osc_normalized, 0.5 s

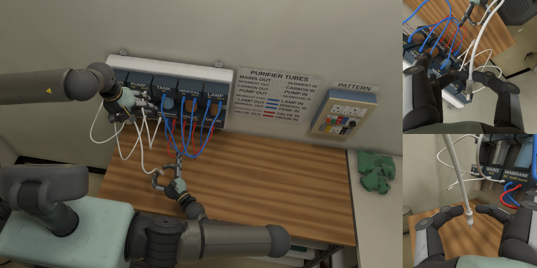R 425 -112 197, 65 76 3, 73 -64 22, 19, tips 0 -20 129, 23 100 131, 0 17 130, -23 100 131. L 435 -48 535, 24 -11 -97, -63 74 -24, 2, tips 0 12 129, 23 -78 145, 0 -8 130, -23 -77 145. Base. Camera -130 -362 1329, 56 8 -83, 16 -99 2

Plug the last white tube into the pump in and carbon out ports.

[0.000, -0.002, 0.000, 0.000, 0.000, 0.000, 0.93, 0.000, 0.027, 0.000, 0.000, 0.005, -0.007, 0.000, -0.044, -0.001, 0.000, 0.000, 0.000, 0.000, 0.000, 0.000, 0.000, 0.000, 0.000, 1.00, 0.000, 0.000, 0.000, 0.000, 0.000, 0.000, 0.000, 0.000, 0.000, 0.000, 0.000, 0.000, 0.000, 0.000, 0.000]
